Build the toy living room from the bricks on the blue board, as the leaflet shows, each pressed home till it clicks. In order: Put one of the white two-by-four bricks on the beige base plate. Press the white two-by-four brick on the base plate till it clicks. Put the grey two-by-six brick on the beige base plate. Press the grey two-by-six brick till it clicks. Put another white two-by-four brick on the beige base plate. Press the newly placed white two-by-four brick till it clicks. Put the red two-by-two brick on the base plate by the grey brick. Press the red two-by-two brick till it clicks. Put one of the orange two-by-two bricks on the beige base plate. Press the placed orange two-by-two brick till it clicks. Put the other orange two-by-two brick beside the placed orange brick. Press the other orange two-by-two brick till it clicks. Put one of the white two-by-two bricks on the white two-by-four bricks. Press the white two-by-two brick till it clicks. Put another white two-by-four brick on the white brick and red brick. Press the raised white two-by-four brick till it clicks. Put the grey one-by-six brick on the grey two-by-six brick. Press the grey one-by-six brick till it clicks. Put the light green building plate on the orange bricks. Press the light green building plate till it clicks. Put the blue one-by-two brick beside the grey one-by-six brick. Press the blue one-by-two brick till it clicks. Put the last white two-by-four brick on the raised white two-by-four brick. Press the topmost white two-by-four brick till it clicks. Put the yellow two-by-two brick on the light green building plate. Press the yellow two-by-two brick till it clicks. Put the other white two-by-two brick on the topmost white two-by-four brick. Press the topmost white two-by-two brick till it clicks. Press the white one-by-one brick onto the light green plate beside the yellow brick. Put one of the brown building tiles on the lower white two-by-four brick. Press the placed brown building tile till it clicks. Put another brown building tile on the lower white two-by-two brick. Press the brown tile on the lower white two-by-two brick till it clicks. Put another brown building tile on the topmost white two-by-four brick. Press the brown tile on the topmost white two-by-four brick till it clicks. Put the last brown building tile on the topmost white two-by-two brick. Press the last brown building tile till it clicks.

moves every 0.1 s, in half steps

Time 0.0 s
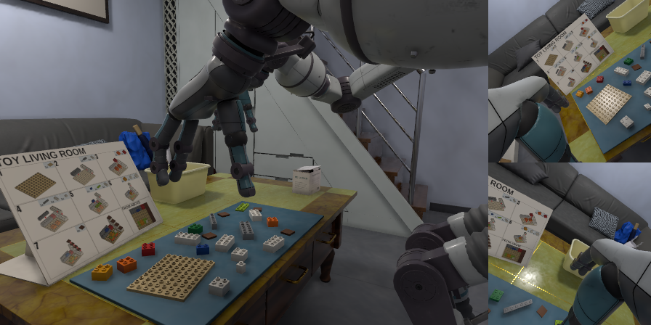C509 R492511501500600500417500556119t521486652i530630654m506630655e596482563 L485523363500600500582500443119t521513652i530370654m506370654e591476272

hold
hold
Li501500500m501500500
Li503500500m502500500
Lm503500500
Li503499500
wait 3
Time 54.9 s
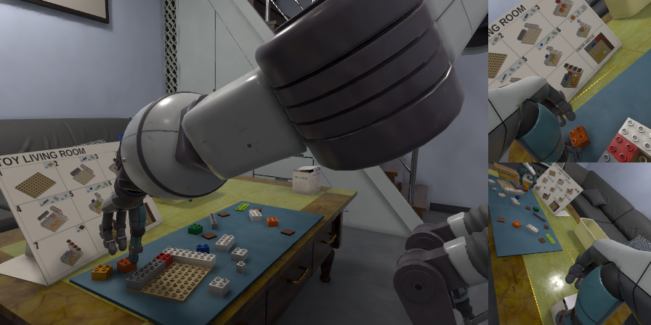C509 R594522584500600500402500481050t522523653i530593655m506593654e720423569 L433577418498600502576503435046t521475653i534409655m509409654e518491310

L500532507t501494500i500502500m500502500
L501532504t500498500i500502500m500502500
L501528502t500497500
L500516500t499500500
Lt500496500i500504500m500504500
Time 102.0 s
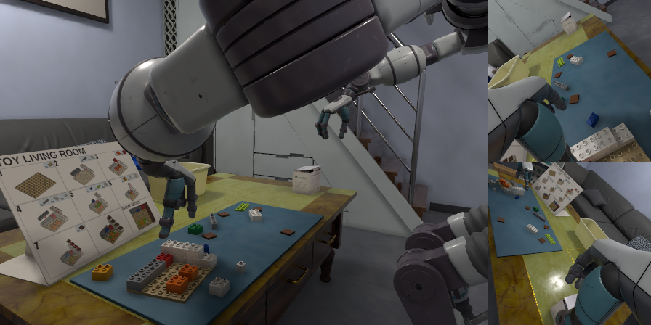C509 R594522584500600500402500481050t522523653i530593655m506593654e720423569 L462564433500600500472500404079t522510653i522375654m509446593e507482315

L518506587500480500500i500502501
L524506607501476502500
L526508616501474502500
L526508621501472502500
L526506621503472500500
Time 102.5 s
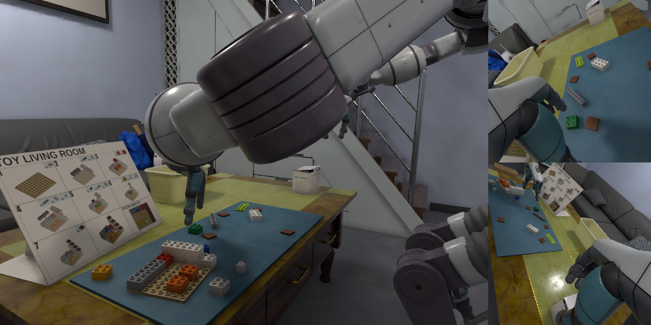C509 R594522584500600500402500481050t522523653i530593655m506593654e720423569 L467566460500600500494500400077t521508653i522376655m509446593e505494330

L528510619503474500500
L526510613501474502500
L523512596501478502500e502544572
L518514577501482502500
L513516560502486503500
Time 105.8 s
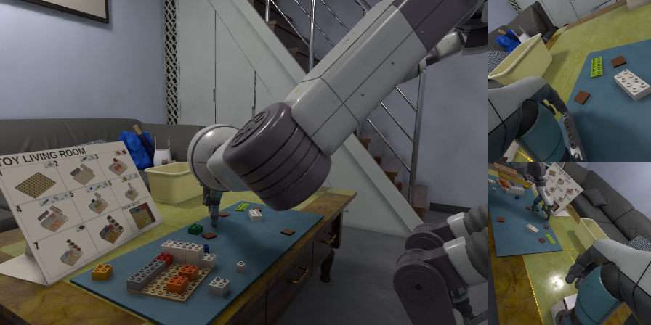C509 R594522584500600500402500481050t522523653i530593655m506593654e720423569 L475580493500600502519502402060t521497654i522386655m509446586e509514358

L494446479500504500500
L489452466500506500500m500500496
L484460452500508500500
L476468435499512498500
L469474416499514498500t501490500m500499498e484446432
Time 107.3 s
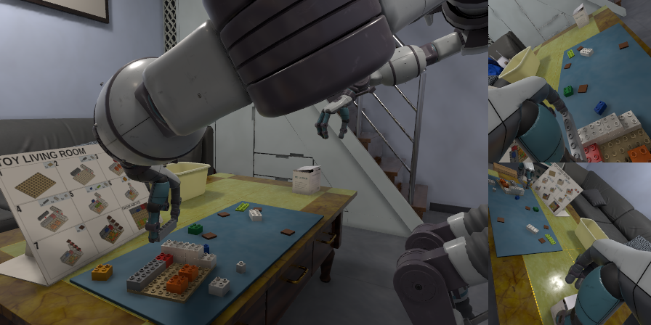C509 R594522584500600500402500481050t522523653i530593655m506593654e720423569 L452565424500600502479502402061t522497653i522386655m509445579e508481313

L471512419499514498500
L477514437499510498500
L485520454500508500500
L487526460498506501500
L491532474497504500500
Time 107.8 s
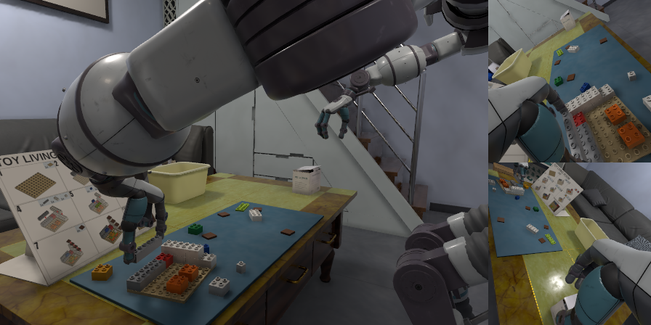C509 R594522584500600500402500481050t522523653i530593655m506593654e720423569 L447569409500600502470502405061t522497653i522386655m509445579e510479310

L494532489
L499524498
hold
hold
hold
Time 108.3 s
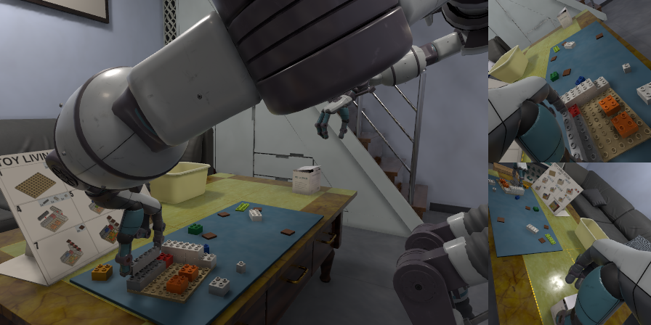C509 R594522584500600500402500481050t522523653i530593655m506593654e720423569 L446574407501600501469501405061t522497653i522386655m509445579e510481312

L500502497
L501506494501498502500
L501508494
L500506497
L500506500
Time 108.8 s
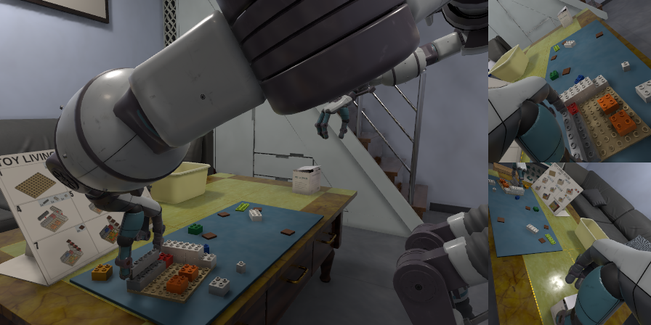C509 R594522584500600500402500481050t522523653i530593655m506593654e720423569 L446575406500600502470502405061t522497653i522386655m509445579e511482311

L500508500
L503506500
L504504499
L502504503
L499504506
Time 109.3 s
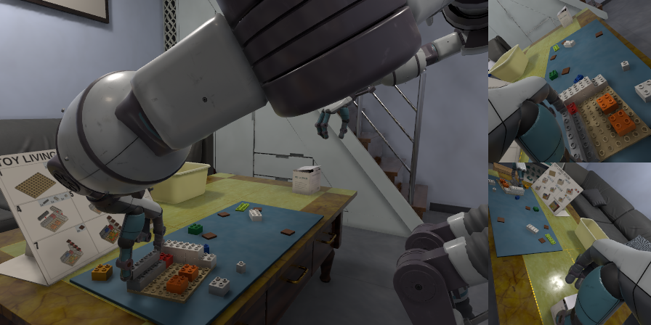C509 R594522584500600500402500481050t522523653i530593655m506593654e720423569 L447576406500600502470502405061t522497653i521386655m509445579e511482311

L495504504
L493504498
L497504492
L502502493t501492501i500507501
L505502496t500498500i500503500
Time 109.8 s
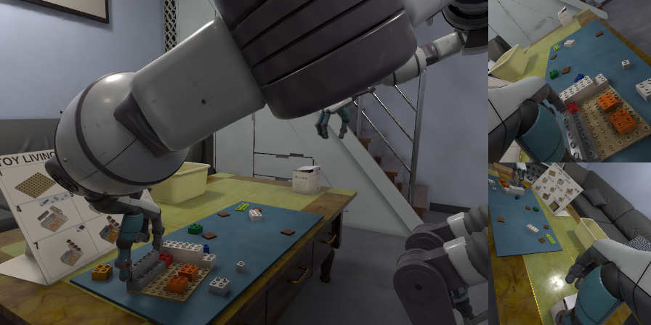C509 R594522584500600500402500481050t522523653i530593655m506593654e720424569 L446576406500600502470502405061t522496653i521385655m509445579e511482311

L501502502t500501500i500501500
L500502503t500502500i501500500
L500498503
L500484500t500501500i500499500
L502470499500502500500t500499500i500501500
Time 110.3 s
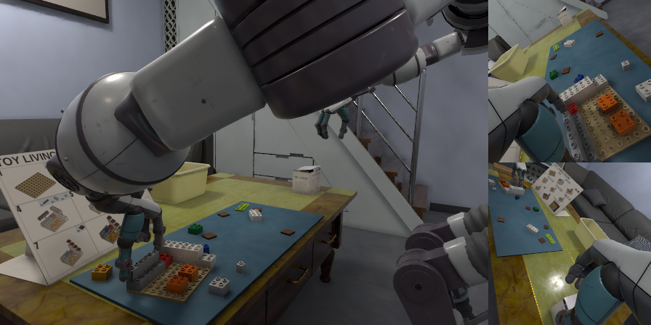C509 R594522584500600500402500481050t522523653i530593655m506593654e720424569 L446575406500600502470502405064t522499653i522384654m509445579e511482311

L502470499
L501480502t500501500m500501504
L500490500t500501500i500501500m500500507
Lm500500507
L500500500m500500508
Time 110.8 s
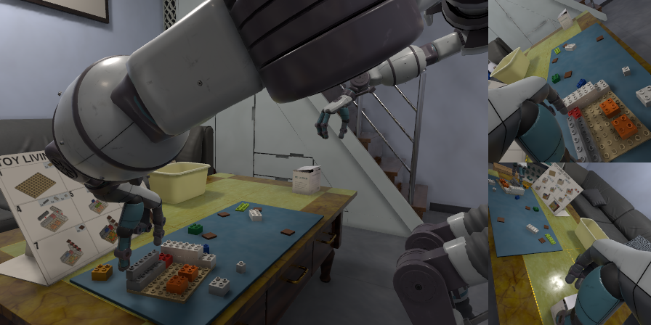C509 R594522584500600500402500481050t522523653i530593655m506593654e720423569 L447571406500600502469501405064t522499653i522385654m509445585e510479310

Lt500497500i500503500m500500508
Lt500494500i500506500
Lt499491500i499509500m500500503
Lt499489500i499511500
Lt500489500i500506500
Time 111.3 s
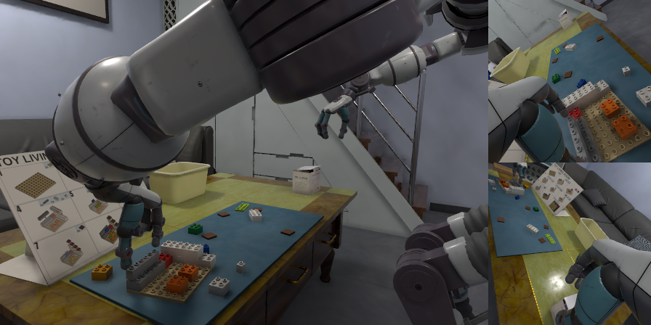C509 R594522584500600500402500481050t522523653i530593655m506593654e720423569 L447571406500600502469502405051t521491653i521394654m509446593e510480310

Lt500496500i500506500
Lt500496500i500504500
Lt500500501i500503500m500500499
Lt500495500i500506500m500500497
Lt500499500i500501500m499500500
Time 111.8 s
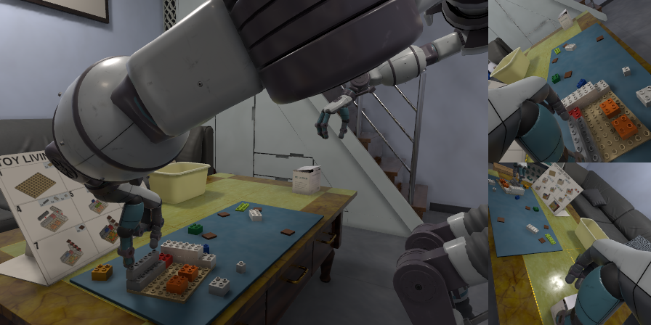C509 R594522584500600500402500481050t522523653i530593655m506593654e720423569 L447571406500600502469502405041t521484654i521401654m509446592e510480310

Lt500498499i500503500m500500501
Lt500501500i500498500
L500502500
hold
L500504500
L500504500
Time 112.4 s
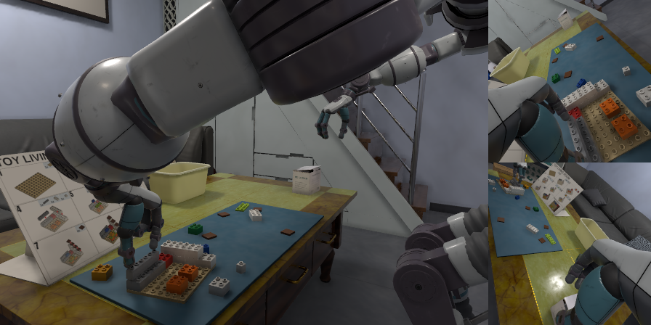C509 R594522584500600500402500481050t522523653i530593655m506593654e720423569 L447571406500600502469502405040t521484653i521401654m509446593e510480310

L500506500
L500510500
L500514500
L502520499e498500504
L503524498t500499500e498502504
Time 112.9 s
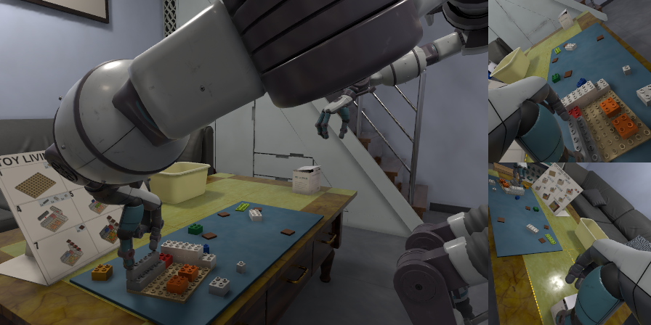C509 R594522584500600500402500481050t522523653i530593655m506593654e720423569 L446572407500600502469502405040t521484653i521401654m509446593e510480310

L503528498
L504530499i500499501
L504532499497500500500
Lt501499500
hold
hold
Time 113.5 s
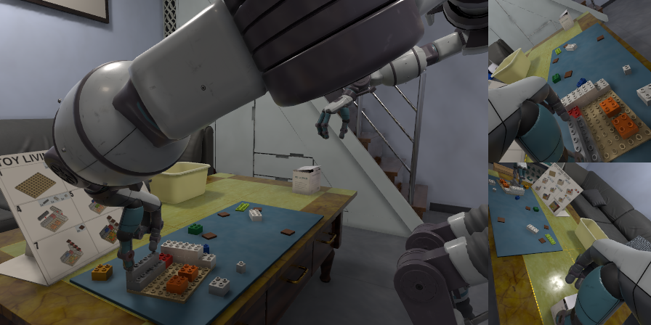C509 R595522584500600500402500481050t522523653i530593655m506593654e720423569 L446572407500600504469503405040t521484653i521402655m509446593e510480310

Li501498501
hold
Lt502498500
Li500497500
Lt501497500
L504524499
L503510498i500497500
L502498499i501497501
L501492502
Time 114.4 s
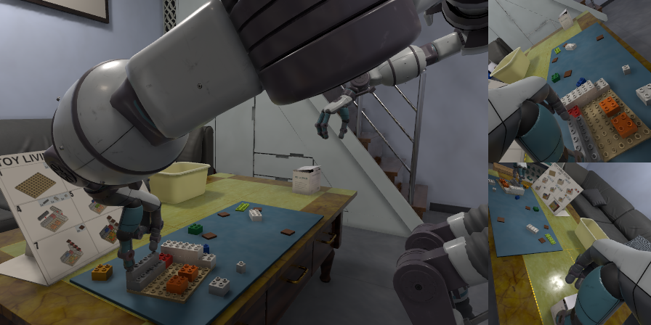C509 R594522584500600500402500481050t522523653i530593655m506593654e720423569 L446572406500600502469502405039t522482653i522399655m509446593e510480310

L501490502
L500492500t500501500i500502500
L499496498499498498500
L499500498i499502499
hold
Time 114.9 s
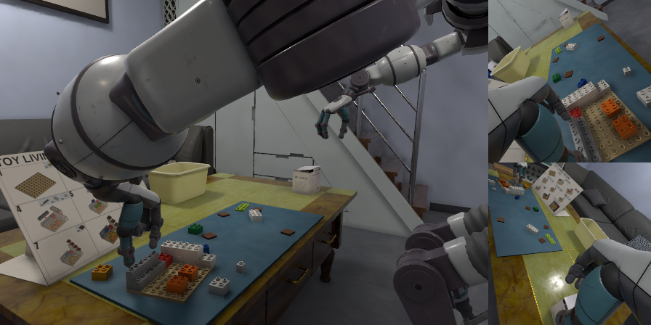C509 R594522584500600500402500481050t522523653i530593655m506593654e720423569 L446571406501600501470501405039t522482653i522401655m509446593e510479310

hold
Lt500497500i500503500
Lt499494500i500506500
Lt500490500i501509500
Lt500489500i501511500
Lt500490500i501511500
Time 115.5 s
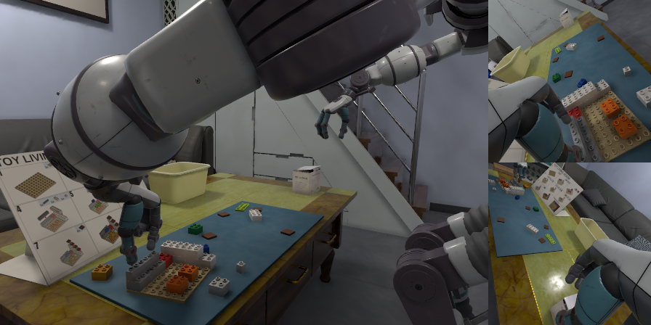C509 R594522584500600500402500481050t522523653i530593655m506593654e720423569 L446571406501600501470501405023t522472653i522411655m509446593e510479310

Lt500491500i501511500
Lt500491500i501511500
Lt500490500i501506500
Lt500497500i501504500
Lt500497500i500503500
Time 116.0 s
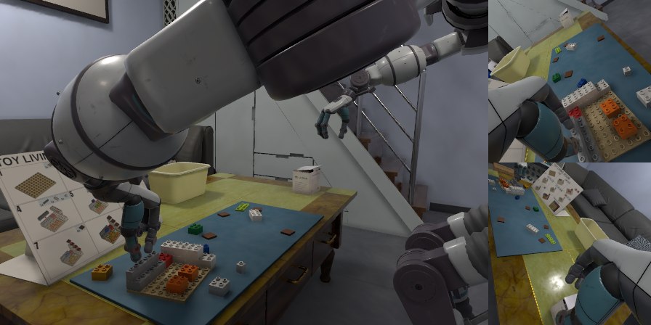C509 R594522584500600500402500481050t522523653i530593655m506593654e720423569 L446571406501600501470501405006t521461653i524423655m509446593e510479310

Li500502500
Lt500495499i500505499m500500498
Lt500498500i500501500m499500500
Lt500497499i500502499m500500499
L500502500t500501501i500498501m500500501
L500506500t500501500
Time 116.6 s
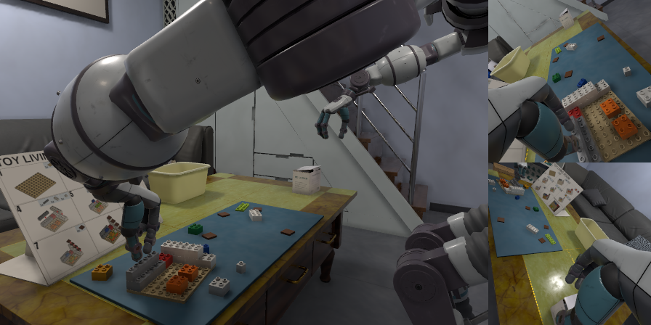C509 R594522584500600500402500481050t522523653i530593655m506593654e720423569 L446571406501600501470501405001t522457653i524427654m509446592e510479310

L500512500i500499501
L501514502
L503514500
L503520500
L503524500
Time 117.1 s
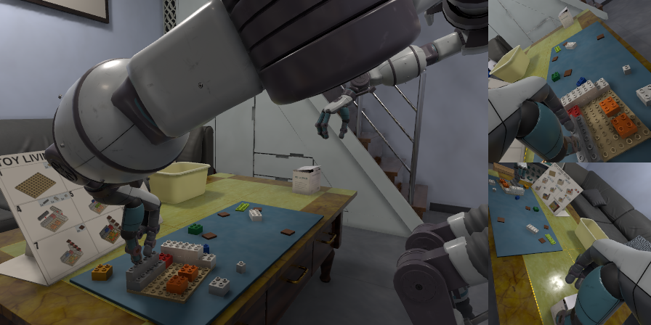C509 R594522584500600500402500481050t522523653i530593655m506593654e720423569 L446572406500600501470501404003t522459653i524425655m509446593e510480310

L504530499
L506536501t499500501
L507540500
L507544500
hold
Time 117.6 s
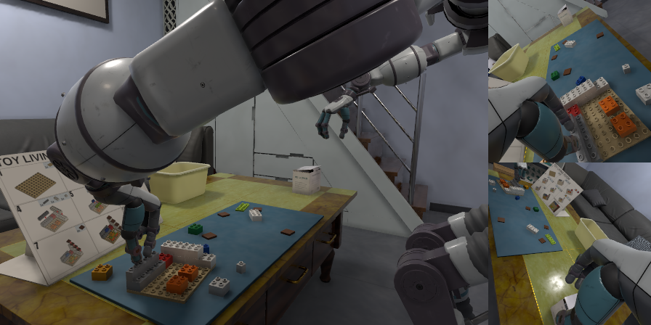C509 R595522584499600500402499481050t522523653i530593655m506593654e720423569 L446572406499600499471499404001t521457653i524425655m509446593e510480311

hold
L504522502t500504502i500498500
L501500502t500505502
L500480503t500505502
L498462501503500500500t500505501
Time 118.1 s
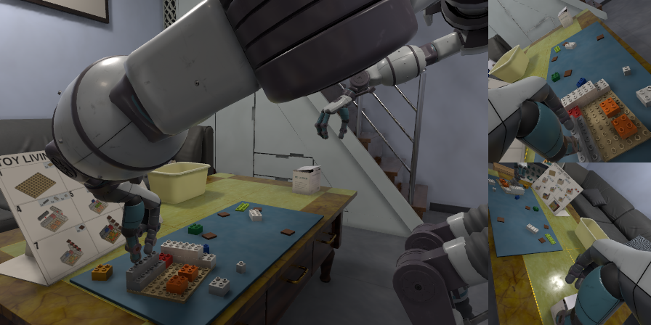C509 R594522584500600500402500481050t522523653i530593655m506593654e720424569 L446570406501600500470500405006t521461654i524424655m509446593e510479310

L501448502t500501499e495468486
L500452500t501499499
L498470501
hold
L500500500
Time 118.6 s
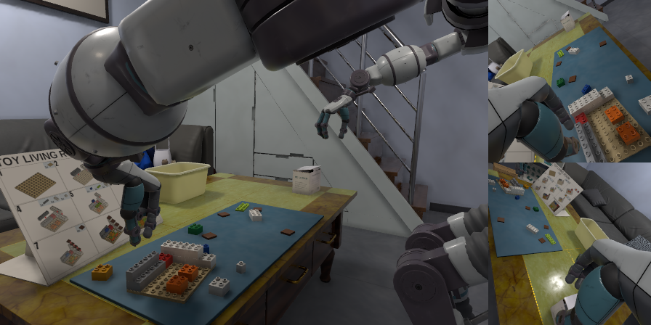C509 R594522584500600500402500481050t522523653i530593655m506593654e720423569 L446562406500600500470500405006t521461654i524424655m509446593e509474307

hold
hold
Lt500501500i499497500
Lt499512502i498484502
Lt499531502i497467502
Lt500543500i498460500
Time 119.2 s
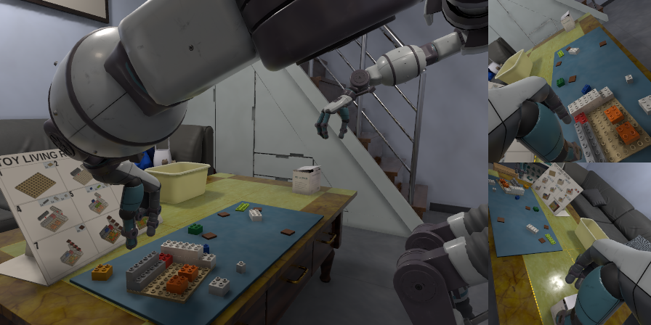C509 R594522584500600500402500481050t522523653i530593655m506593654e720423569 L446562406500600500470500405036t520479656i522400658m509445593e509474307

Lt501537498i499463496
Lt501526496i500477495
Lt501513497
hold
Lt500503499
